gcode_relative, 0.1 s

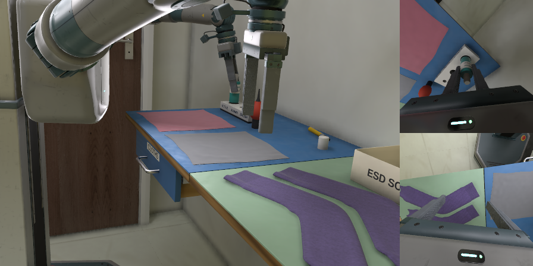R 447 -330 961, 0 0 -100, 0 100 0, 128. L 553 349 907, 24 -11 -97, 40 91 0, 34. Base. Camera 234 -1080 1139, 13 95 -27, 99 -12 6

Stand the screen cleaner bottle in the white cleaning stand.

T2 G91 G1 X0.2 Y0.0 Z-5.0 A0.0 B0.0 C0.0 S27.9
